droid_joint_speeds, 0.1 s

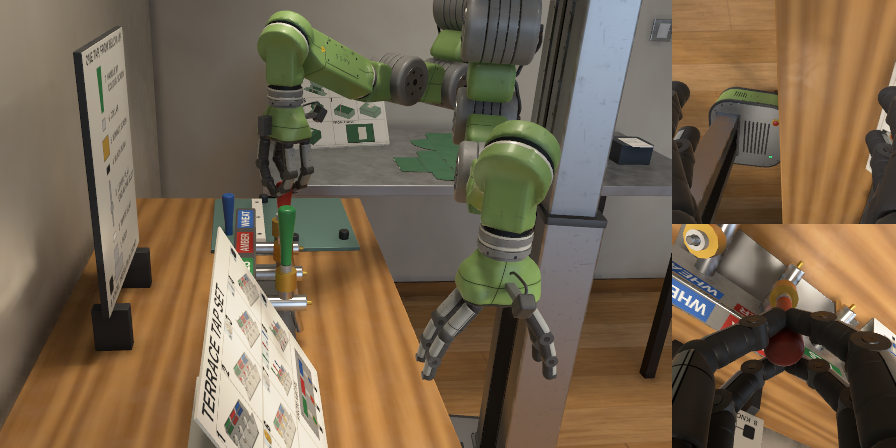R joints -49 18 69 26 118 150 29, 417 196 250, 0 0 -100, -74 67 0, 0, tips 20 -4 144, 18 7 145, -18 6 144, -18 -5 145. L joints 85 -19 81 55 111 159 -147, 115 596 189, 0 0 -100, 99 13 0, 126, tips 18 74 147, 18 -74 147, -18 -74 147, -18 74 147. Torso joints 757. Base. Camera 278 1280 648, 4 -92 -39, -100 -6 4

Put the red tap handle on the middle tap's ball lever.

[0.00, 0.00, 0.00, -0.02, 0.03, -0.04, 2.05, 1.00, 0.000, 0.000, 0.000, 0.000, 0.000, 0.000, 0.000, 0.000, 0.000, 0.000, 0.000, 0.000, 0.00, 0.01, -0.03, 0.02, 0.01, -0.01, 0.01, 0.00, 0.000, 0.000, 0.000, 0.000, 0.000, 0.000, 0.000, 0.000, 0.000, 0.000, 0.000, 0.000, 0.006, 0.000, 0.000, 0.00]
